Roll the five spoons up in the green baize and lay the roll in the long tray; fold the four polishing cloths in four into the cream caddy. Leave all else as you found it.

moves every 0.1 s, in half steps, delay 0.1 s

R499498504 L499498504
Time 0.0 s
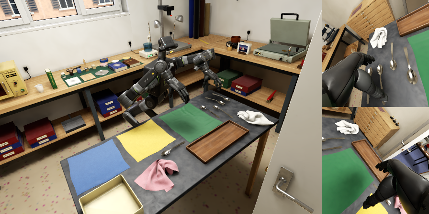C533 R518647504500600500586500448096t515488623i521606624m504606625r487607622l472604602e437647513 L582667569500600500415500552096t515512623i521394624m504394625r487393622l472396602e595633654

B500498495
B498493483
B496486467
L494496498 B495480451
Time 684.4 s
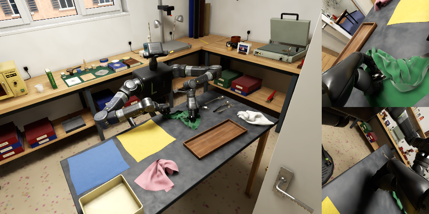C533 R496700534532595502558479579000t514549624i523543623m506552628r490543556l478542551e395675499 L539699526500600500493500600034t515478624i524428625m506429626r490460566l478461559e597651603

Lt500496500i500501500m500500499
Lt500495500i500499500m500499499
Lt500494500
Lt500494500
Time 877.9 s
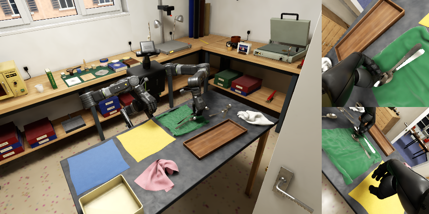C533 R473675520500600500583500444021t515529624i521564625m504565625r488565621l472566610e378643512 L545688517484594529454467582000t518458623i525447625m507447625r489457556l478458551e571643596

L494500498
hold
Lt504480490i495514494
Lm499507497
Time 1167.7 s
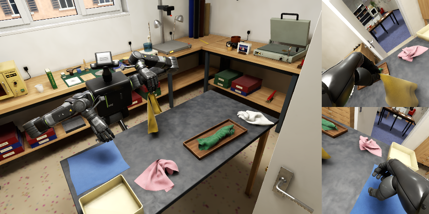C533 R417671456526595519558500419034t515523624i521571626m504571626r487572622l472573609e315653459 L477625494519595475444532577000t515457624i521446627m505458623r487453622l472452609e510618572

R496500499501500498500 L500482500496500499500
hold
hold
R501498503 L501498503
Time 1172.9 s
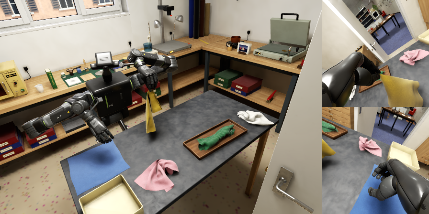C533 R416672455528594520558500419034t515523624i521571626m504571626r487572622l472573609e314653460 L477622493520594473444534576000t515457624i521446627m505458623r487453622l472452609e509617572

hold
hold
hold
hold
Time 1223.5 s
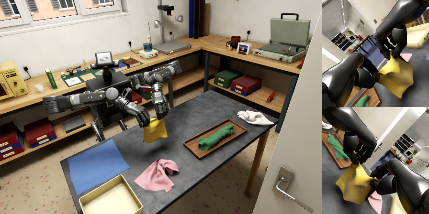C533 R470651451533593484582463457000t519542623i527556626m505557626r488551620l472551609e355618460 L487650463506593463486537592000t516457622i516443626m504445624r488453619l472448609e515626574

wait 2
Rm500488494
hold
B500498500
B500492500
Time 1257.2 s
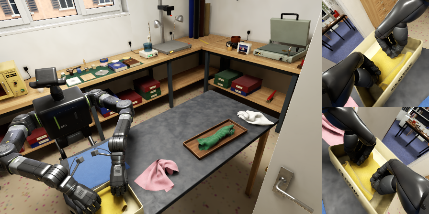C533 R417696370511598514588497452000t514543623i522551625m503550625r488551621l472553609e316647401 L434695383484598494481503598000t513456622i523449626m503448626r487449622l472447610e437650489

R499506504 L499506502t503487495i498511496m501504497l500504500
R497502503 Lt505475489i497518492m501507496
Lt506469484i496521490m501509495
Rt502513495i499489496m501494498r500496500l500496500
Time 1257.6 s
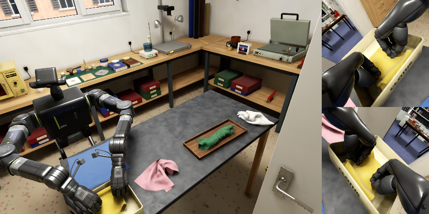C533 R417697370511598514588497452000t514543623i522551625m503550625r488551621l472553609e316648401 L434697383484598494481503598000t513453622i521451625m504448625r487453622l472450610e437652488

R499498502t504525488i498482492m501491496 Lt507473485
Rt505530484i497479490m501490495
Li497517491
Ri498479490
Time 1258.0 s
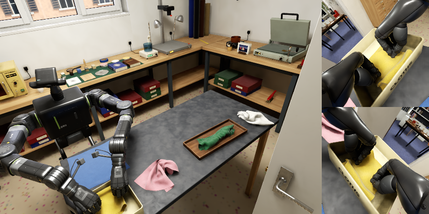C533 R417697370511598514588497452000t512547622i520549625m502548625r488547621l472549609e316648401 L434697383484598494481503598000t512451621i521454624m503448625r487453622l472451610e437652488

R499498504i498480490 L497500501i497517491
R499500504
L497502503
L499500504
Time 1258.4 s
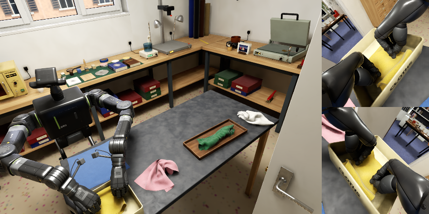C533 R417698370511598514588497452000t512548621i521546624m502548625r488547621l472549609e316648401 L434698382484598494481503598000t512450621i521454624m503448625r487453622l472451610e437652488

Rt507526486
R499498502
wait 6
R499500504 L497500501
hold
hold
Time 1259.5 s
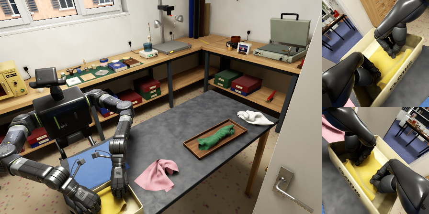C533 R417698370511598514588497452000t512548621i521546624m502549625r488547621l472549609e316648401 L434698383484598494481503598000t512450621i521454624m503448625r487453622l472451610e437652488

hold
hold
hold
hold
L499500502
R499500502
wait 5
R500500500
R501498496 L501500498
R505498491 L505500491
R511500487 L511500487
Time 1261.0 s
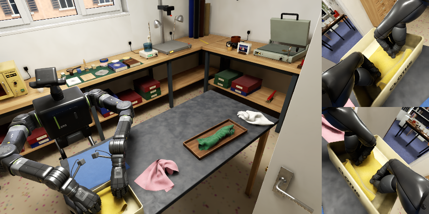C533 R417698369511598514588497452000t512548621i521546624m502548625r488547621l472549609e317649402 L434698382484598494481503598000t512451621i521454624m503448625r487453622l472451610e436653487

R515500484 L513500483
R513500482 L515500482
R513500482 L514500480
R513500482 L516500480
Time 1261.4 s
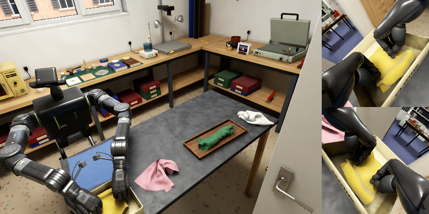C533 R420698366511598514588497452000t512548621i521546624m502548625r488547621l472549609e321651403 L437698379484598494481503598000t512451621i521454624m503448625r487453622l472451610e433654484

R513500483 L513500483
R511500487 L511500489
R507500492 L507500492
hold
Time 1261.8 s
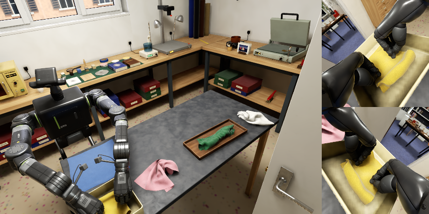C533 R422698363511598514588497452000t512548621i521546624m502548625r488547621l472549609e328652407 L439698375484598494481503598000t512450621i521454624m503448625r487453622l472451610e426654478

hold
hold
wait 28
R497494503 L499494504
R495488502501502498500 L498488506497500501500
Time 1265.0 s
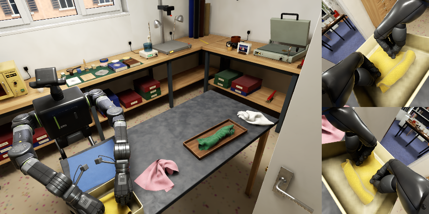C533 R423698362511598514588497452000t512548621i521546624m502548625r488547621l472549609e329653408 L440698374484598494481503598000t512450621i521454624m503448625r487453622l472451610e424654477

R494480500 L498480506
R493474502501502498500 L498472506497498501500
R494470504501502498500 L496468505499498502500
R493470502 L495470507499498502500
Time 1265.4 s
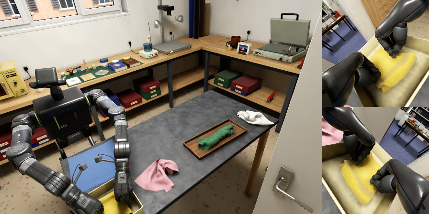C533 R422695362512598514587496451000t512548621i521546624m502549625r488547621l472549609e327651407 L440695374483598493480504598000t512450621i521454624m503448625r487453622l472451610e426653478

R495476502501502498500 L496476505
R495482502t504505499i499497499m502499499r500504500l500504500 L498482506499498502500
R497490503t503501500i500500499m502500500 Lt505489496i499506497m501506497r500496500l501496500
Rt502497500i500501500m502500500 Lt503494498i500503499m501504499
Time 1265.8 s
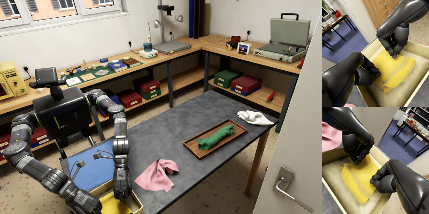C533 R422691362513598514587496450000t512547622i522548625m502550625r488548621l472551609e327649406 L440691375482598492479504598000t512450621i521454624m503448625r487453622l472451610e426651478

Rt501495501i501501501m500501500 Lt503495498i500503499l500497500
Rt501497500 Lt502502500i499500500m500502499
Rt501500500m499500500 Lt501505501i500499500m500501499
hold
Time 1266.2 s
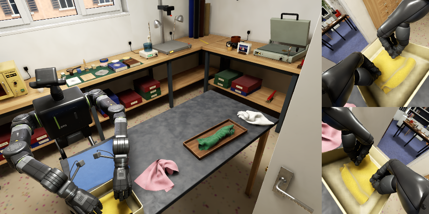C533 R422691362513598514587496450000t513545622i523550626m503551626r488551621l472553609e327649406 L440691375482598492479504598000t512453622i522451625m503447626r487449622l472447610e426651478

Ri500499500m500499500 Lt501501500i501499500m500501500
L496498505
hold
hold
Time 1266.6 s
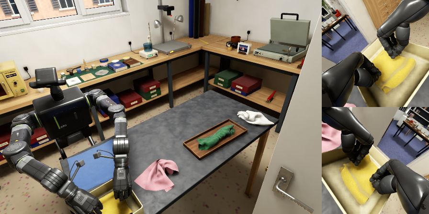C533 R422691362513598514587496450000t513545622i523550626m503550626r488551621l472553609e327649406 L439691375482598492479504598000t512455622i523452625m503448626r487449622l472447610e426651479

hold
R496496505t500497501i500502501m501502500r499503501l500502500 L497496507t500503500i501495502m500499500r500498500l500498500
R493494508500502500500t500487501i501512502m500511501r499510501l499510501 L495494509t500513501i502486504m499489501r500490501l499493501
R489492513t500476502i500521502m499522502r499521501l499520501 L492492514500498500500t500525501i502476503m500480500r500479501l500483501
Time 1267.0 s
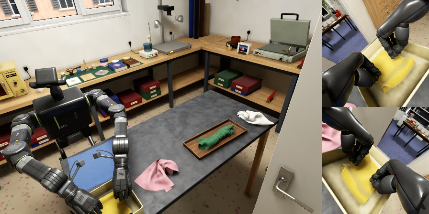C533 R422690362513598515586496450000t513544622i523551626m503551626r487552622l472554609e327649406 L439691375482598492479504598000t512455622i523451625m503447626r487448622l472447610e427651479

R487490518502502501500t501475501i500524500m500519500r501518500l500520500 L489490517499498502500t501526501i500475501m500479500r500482500l500481500
R484490520503504499500i500518499m501514498r501510499l501512499 L488488521499496502500i499482499m501485499r501490499l501483499
R483490523i499509498m501507498r501508499l501508499 L486490520t501508500i498491498m501493499r500492499l501490499
R481496523 L486496520499498502500l501494499
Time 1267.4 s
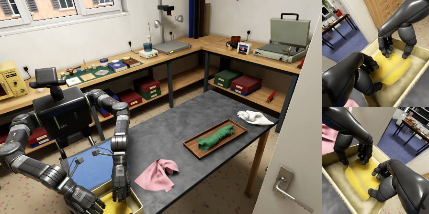C533 R419689365514598515585496448042t514518624i523575627m503573625r488571622l472575610e320647403 L437689378481598491477504597043t513483623i523424627m503424626r488429622l472425610e433650484

R481500521500502500500t501500500e476490491 L489502519499498502500t501500501i499500499
R487508518i499500499 L489508517t501499501l500499500
R490512515t501501501m501500500 L491512514m500501500
R492518510 L494518511t502499501i499501500
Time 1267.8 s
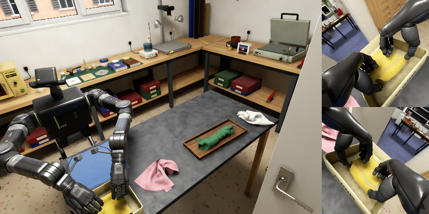C533 R416690369514598515585496447043t515518624i522575625m504575625r488576621l472578610e315645401 L435690381481598491476504597043t514482624i522424626m504424625r487424621l473422609e436650488

R493520506i499500500 L495518507t501499500
R498520506 L497520503
R499518504 L499520504e499506497
R499516502 L499518502
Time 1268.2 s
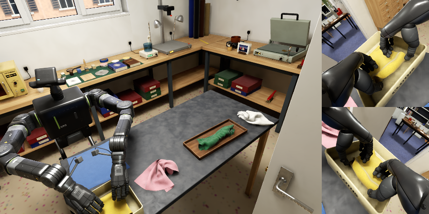C533 R416694369514598515585496447042t515518625i521575625m504575625r488576621l472578610e314647401 L435694382480598491476504597042t515482624i521425626m504425625r487424621l473422609e437652488

R499516502 L499512502
R499512502 L499510502
R499506502 L499506504
L499502504
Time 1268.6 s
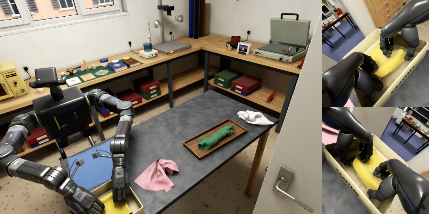C533 R416697369514598515585496447042t515518625i521575625m504575625r488576621l472578610e314649401 L435697382480598491476504597041t515481624i521425626m504425625r487424621l473422609e437653489

hold
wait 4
L500496500
hold
hold
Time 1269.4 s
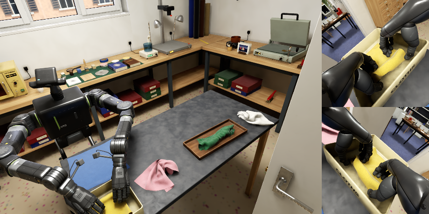C533 R416698369514598515585496447042t515518625i521575625m504575625r488576621l472578610e314649401 L435697381480598491476504597041t515481624i521425626m504425625r487424621l473422609e437653488

hold
R497500503t500505500i500495500m500495500r500495500l500496500 L497500503t500496500i500507499m500505500r500505500l500504500
R497502503
Rt500506500i500495500m500495500 L499500502t500496500i500507500m500505500r500505500l500504500
Rt500505500i500495500m500495500r500495500l500496500 Lt500496500i500505500m500505500r500505500l500504500
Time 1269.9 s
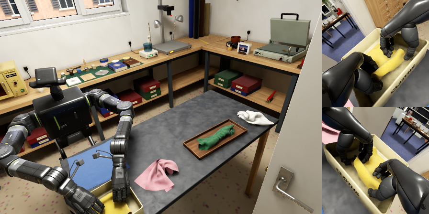C533 R416698369514598515585496447036t515521625i521572625m504572625r488572621l472575610e313649400 L435698381480598491476504597035t515479624i521430625m504428625r487428621l472425609e437653488

R499498502t500505500i500495500m500495500r500495500l500496500 Li500504500m500505500r500505500l500504500
Rt500505500i500495500m500495500l500495500 Lt500496500i500506500m500505500r500505500l500504500
Rt500505500i500495500m500495500r500495500l501495500 Lt500496500i500505500m500505500r500505500l500505500
Rt500505500i500495500m500495500r500495500l501494500 Lt500496500i500505500m500505500r500505500l500505500
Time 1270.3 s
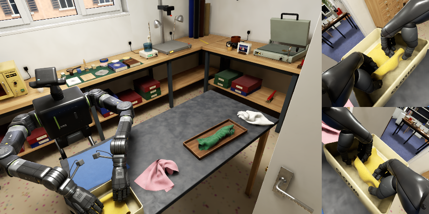C533 R416698369514598515585496447025t515527625i521566625m504567625r488567621l472571610e314649400 L435698381480598491476504597025t515475624i521436625m504434625r487433621l472430609e437653488

Rt500505500i500495500m499495500l500494500 L499498504t500496500i500506500m500506500r500505500l500506500
Rt500505500i500495500m499495500r500495500l500494500 Lt500496500i500505500m500506500r500505500l500506500
Rt500506500i500495500m500495500r500495500l500494500 Lt500496500i500506500m500506500r500505500l500506500
Rt500506500i500494500m500495500l500494500 Lt500496500i500506500m500506500r500505500l500506500
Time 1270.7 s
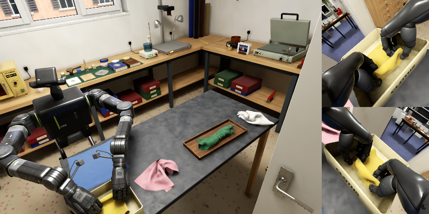C533 R416698369514598515585496447013t515533625i521560626m504561625r488561622l472563610e314649400 L435698381480598491476504597013t515470624i521443626m504441626r487440622l472437610e437653488

Rt499506500i500494500m500494500r500495500l500494500 Lt500495500i500506500m500506500r500505500l500506500
Rt499507499i500493499m500494499r500495500l500494500 Lt500495500i500506499m500506499r500505500l500506500
Rt499508499i500492499m500494499r500495500l500494500 Lt500495500i500507498m500506499r500505500l501506500
Rt500510499i500492499m500494500r500495500l500494500 Lt500494500m500506500r500505500l501506500
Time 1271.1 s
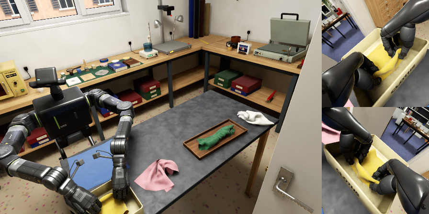C533 R416698369514598515585496447006t515536626i521556626m504557626r488556622l472556610e314649400 L435698381480598491476504597004t515467625i522448626m504447626r487445622l472444610e437653488

Rt500505499i500496499m500494500r500495500l500495499 Lt500493500m500506500r500505500l501506500
Rm500493499r500495500 Lt500490497i499505498m501503498r500505500
Rt500513496i499492497m501496498r500495500 Lt502476491i498513495m501508496
Rt502528490i499486495m501494496l500499500 Lt504463483i497520491m501512493
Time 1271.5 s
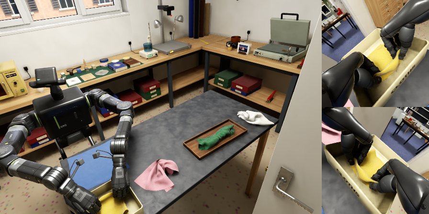C533 R416697370514598515585496447003t515535626i521552626m503552627r488549622l473550609e314649401 L435698381480598491476504597002t515466626i522449626m504449627r487452622l473451610e437653488

Rt504540482i498480491m501491494 Lt504461480i496522489m501514493
Rt504543479i497478490m501489494
Li497521489
Li497522489
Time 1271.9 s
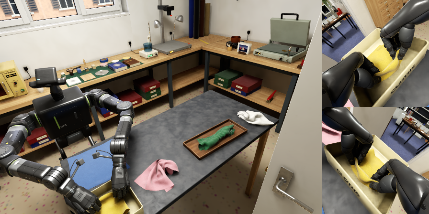C533 R416697370514598515585496447000t516537626i522553626m504552626r488547622l473549609e314649401 L435698381480598491476504597000t515464625i521450626m504449627r487453622l473451610e437653488

Rt504541479
Lt504462481
L497498501
R497498501 L497496501501502498500
R499494502497498501500 L497494501
R500490500497496501500 L498490499500504496500
